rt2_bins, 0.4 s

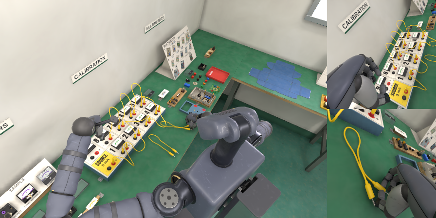R 457 -359 -5, 0 0 -100, 99 -14 0, 0, tips 18 36 104, 19 57 106, 6 43 70, -10 40 62, -21 39 57. L 472 246 372, -7 -19 -98, -93 37 0, 11, tips 17 -29 106, 17 -66 107, 6 -44 74, -10 -40 66, -21 -39 60. Base. Camera -99 463 1178, 48 -48 -73, -63 -77 9

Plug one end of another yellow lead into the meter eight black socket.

0 128 128 128 128 128 128 255 128 128 128 128 127 127 128 128 126 128 128 127 128 128 126 128 128 128 128 128 128 224 128 128 128 128 128 128 128 128 128 128 128 128 128 128 128 128 128 128
